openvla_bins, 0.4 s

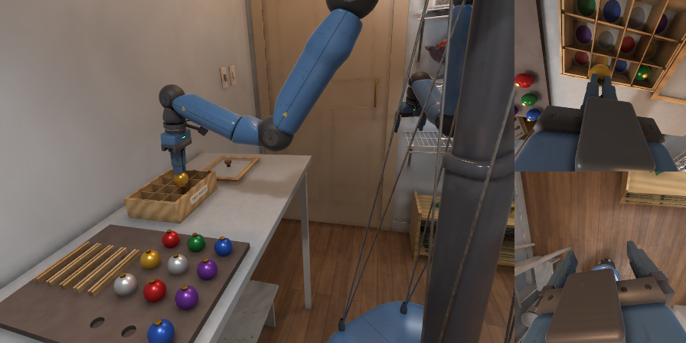R 667 -192 1374, 12 74 66, 99 -5 -12, 94. L -246 -8 986, -1 92 40, 32 -38 87, 11. Base. Camera 477, -9 -92 -37

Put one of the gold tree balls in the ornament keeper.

128 128 128 128 128 128 255 128 129 134 128 129 129 25 128 128 128
